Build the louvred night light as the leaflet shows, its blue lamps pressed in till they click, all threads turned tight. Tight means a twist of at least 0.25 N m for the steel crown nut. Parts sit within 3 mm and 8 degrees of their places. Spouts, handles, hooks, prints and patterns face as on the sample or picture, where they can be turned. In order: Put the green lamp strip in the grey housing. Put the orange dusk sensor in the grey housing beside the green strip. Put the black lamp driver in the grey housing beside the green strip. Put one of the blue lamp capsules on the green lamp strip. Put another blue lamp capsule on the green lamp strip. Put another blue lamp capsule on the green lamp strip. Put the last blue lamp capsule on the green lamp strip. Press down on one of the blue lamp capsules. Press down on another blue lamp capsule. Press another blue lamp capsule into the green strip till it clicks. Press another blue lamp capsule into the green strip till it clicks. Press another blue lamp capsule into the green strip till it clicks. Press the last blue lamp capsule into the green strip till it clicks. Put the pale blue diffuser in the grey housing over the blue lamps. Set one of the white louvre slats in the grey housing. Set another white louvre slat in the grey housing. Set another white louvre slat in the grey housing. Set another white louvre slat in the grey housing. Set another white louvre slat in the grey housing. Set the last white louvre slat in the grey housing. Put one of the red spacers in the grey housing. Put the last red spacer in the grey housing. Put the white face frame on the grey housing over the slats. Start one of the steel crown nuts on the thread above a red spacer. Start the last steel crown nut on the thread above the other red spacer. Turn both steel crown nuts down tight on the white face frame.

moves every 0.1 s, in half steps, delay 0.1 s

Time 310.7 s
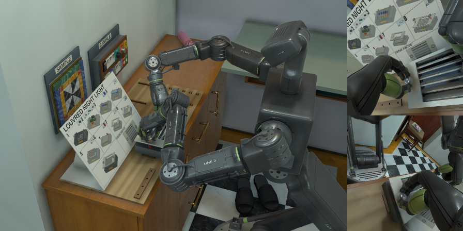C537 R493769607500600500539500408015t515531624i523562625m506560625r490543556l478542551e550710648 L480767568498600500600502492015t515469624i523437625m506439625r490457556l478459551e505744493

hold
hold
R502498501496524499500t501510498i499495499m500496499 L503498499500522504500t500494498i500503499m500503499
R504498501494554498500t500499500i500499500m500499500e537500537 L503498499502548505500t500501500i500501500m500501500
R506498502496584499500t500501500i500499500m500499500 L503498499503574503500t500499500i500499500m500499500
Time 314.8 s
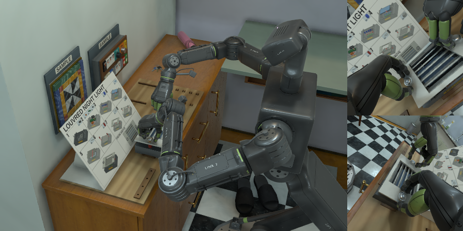C537 R494768608500600496484496401027t515525624i524568625m506568625r490540566l479539560e561719657 L480767568496600502595504468026t515473625i524433625m506432625r490460566l479461560e505742488

R499498497500396500500t499504500m500496500 L504500501500396500500t500499499i500502500m500502500e481446591
R501498496502416501500i500497500 L504500500497418501500t501489497i499504499m500504498r500500499l500500499e467390560
R503496499504466501500t500505499i500499500 L500496496497468501500t502480493i499508497m500509496r500500497l500500497e470388519
R503498499504524500500t502520494i499492498m500492497r500500498l500500498 L500496494500524500500t503471489i498513496m499514494l501500497
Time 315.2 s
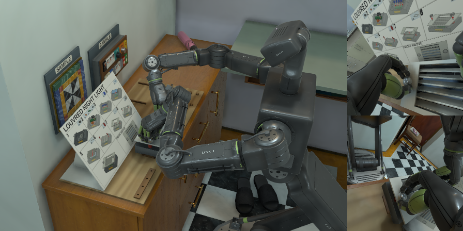C537 R493769608502600495546495412020t515529624i524565625m506564625r490540566l479539560e549719646 L480767569496600499595504530018t515469624i524436625m506435625r490460566l479461559e501731501

R504498500502574501500t504531487i498486496m500486494r500500497 L500496494501572498500t503471487i498512496m499514494r500500497e487472427
R503498497502604501500i498486495m499485493l501500497 L500496496501602498500t502472488r500500497l501499498
R503496497500612500500m499485493r500500497 L498496493500612500500t501474489i499511496m500512495l500500498
R503496497499608502500t504523491i498489496m499488495r500500497l501501497e583484559 L498496493502608501500t500478491i499509497m500510496r500500497l500500498e506486400
